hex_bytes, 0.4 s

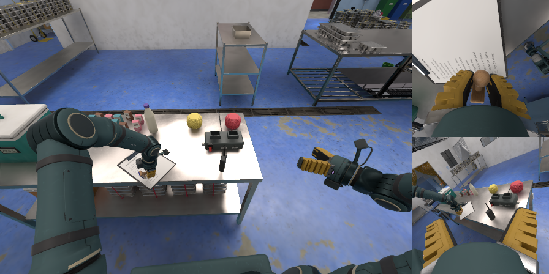R 314 417 331, -66 21 72, 74 32 58, 87. L -281 711 469, -26 96 2, 47 15 -87, 24. Camera 774, 0 71 70, 100 0 0

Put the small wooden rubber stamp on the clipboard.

80080080180080080000A7E57797A584FB5B67FF96
